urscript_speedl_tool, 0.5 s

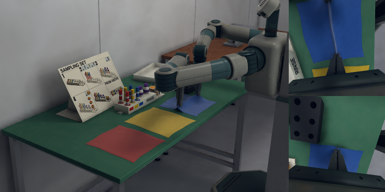R 321 866 2255, 0 100 0, 81 0 -58, 2. L 201 865 2088, 0 100 0, 81 0 -58, 2. Base. Camera 899, 0 36 93, 100 -1 0

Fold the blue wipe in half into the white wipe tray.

speedl(in_tool([0.000, 0.000, -0.092, 0.00, 0.00, 0.00]), a=5) # right
rq_move(255) # right
speedl(in_tool([0.000, 0.000, -0.093, 0.00, 0.00, 0.00]), a=5) # left
rq_move(255) # left
set_base([0.000, 0.000, 0.000])
